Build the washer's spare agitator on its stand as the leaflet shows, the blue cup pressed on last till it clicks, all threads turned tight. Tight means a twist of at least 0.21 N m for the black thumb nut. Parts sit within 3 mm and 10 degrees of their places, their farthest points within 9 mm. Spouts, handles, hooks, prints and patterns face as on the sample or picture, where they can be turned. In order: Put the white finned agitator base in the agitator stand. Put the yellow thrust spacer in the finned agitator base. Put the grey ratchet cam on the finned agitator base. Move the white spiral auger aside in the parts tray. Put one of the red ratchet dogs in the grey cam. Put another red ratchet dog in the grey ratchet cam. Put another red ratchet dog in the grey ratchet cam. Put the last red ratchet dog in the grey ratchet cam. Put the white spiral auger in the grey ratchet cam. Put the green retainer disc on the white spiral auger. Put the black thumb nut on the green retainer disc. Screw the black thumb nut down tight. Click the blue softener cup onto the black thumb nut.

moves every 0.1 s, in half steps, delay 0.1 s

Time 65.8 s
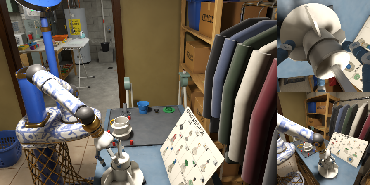C523 R470666454545589498589455492103t500430647i550522650m452521650e381577498

R502502501t500470486i520513494m479514495
Rt500476488i503506499m496507499
Rt500484491i493501502m505502502
Rt500489493i490499502m509499502
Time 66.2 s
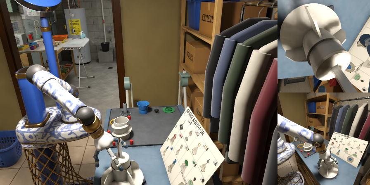C523 R471666454544590498589456492143t500399634i572537645m429537645e381578497

Rt500490493i493499501
Rt500494494m503500500
Rt500498497
hold
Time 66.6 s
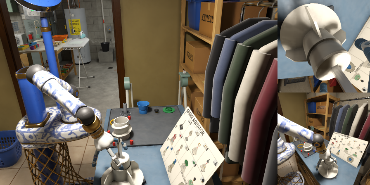C523 R471666455544590498589456492143t500388627i564536647m437536647e381578497

hold
R492484501
R486466501
R486440504502502501500e493468528
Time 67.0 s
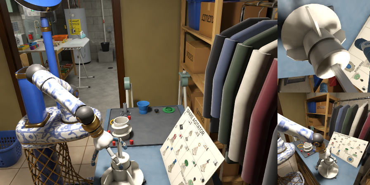C523 R469664455544590498589456492143t500388626i564536647m437536647e380577498

R494420511502504504500
R520404529502508504500
R541400547505512504500
R542398566506514505500
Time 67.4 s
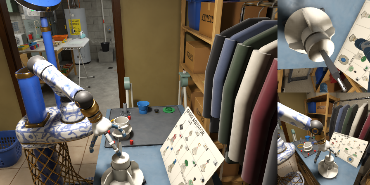C523 R471647459542591497590458487143t500388626i564536647m437536647e380569505

R526400578505516507500
R514416597505516507500
R507440612508518506500e514442602
R502474623508520506500
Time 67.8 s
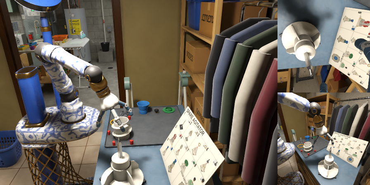C523 R476629476538592495589462475143t500388626i564536647m437536647e385557521

R497500627506520508500
R494518611505516507500
R493526593506514505500e514482584
R491532586506514505500e486494535
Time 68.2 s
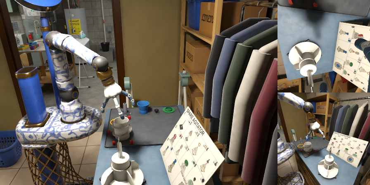C523 R476629500532594493587468462143t500388626i564536647m437536647e390547546

R490538598505516507500e465500502
R488544612505518507500e466502498
R490548622505520507500e481502505
R490550622505520507500
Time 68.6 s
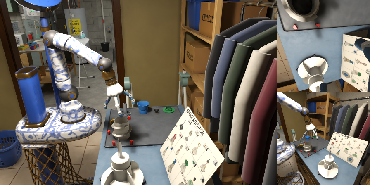C523 R474638522527596492582473450143t500388626i564536647m437536647e386546550

R490550622505520507500
R490550622505520507500
R490550622505520507500
R489550623505520507500
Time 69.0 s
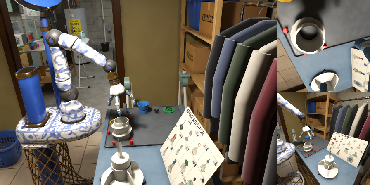C523 R472649547521597491575478438143t500388626i564536647m437536647e387546554

R489552623503520505500
R486554621503520505500
R480562616505520507500
R472570609505520507500
